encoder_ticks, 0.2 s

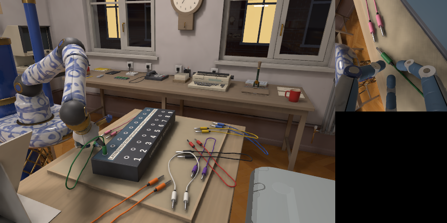R joints -11 56 -46 86 50 99 7, 472 -28 49, -38 54 -75, 43 -61 -66, 25, tips 0 -20 147, 17 10 146, -18 10 147. Torso joints 507. Base. Camera 1095 -556 478, -45 82 -36, 87 49 1
1924,2682,1520,3024,2617,3180,2123,25,0,-20,147,17,10,146,-18,10,147,507,0,0,2048

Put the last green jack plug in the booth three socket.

1922,2680,1520,3028,2617,3177,2122,25,0,-21,146,18,11,147,-18,11,147,507,0,0,2048
